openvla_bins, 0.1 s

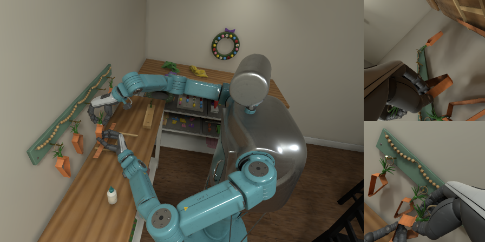R -337 -1 820, -29 79 54, -96 -22 -19, 17, tips 16 30 124, 21 62 125, 4 61 124. L -350 73 856, -97 -24 0, -19 78 -59, 0, tips 16 -42 123, 21 -52 124, 6 -53 124. Base. Camera 825, 14 -77 -62

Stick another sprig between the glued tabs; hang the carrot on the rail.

128 128 128 128 128 128 54 128 128 128 128 128 128 128 128 128 128 128 128 128 128 128 0 128 128 128 128 128 128 128 128 128 128 128 128
